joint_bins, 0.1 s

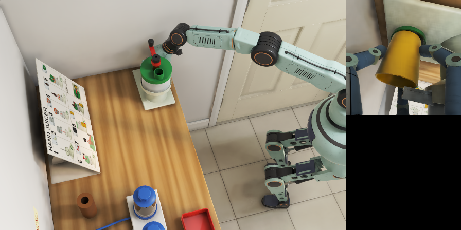R joints 13 61 36 18 46 -115, 776 -137 65, 49 8 -87, -7 100 5, 55, tips 0 -37 146, 31 17 146, -30 15 146. Torso joints 186. Base. Camera 582 980 1570, 3 -51 -86, -99 -13 4

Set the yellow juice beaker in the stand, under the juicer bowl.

128 128 130 132 125 125 72 128 128 128 128 128 128 128 128 128 128 128 128 128
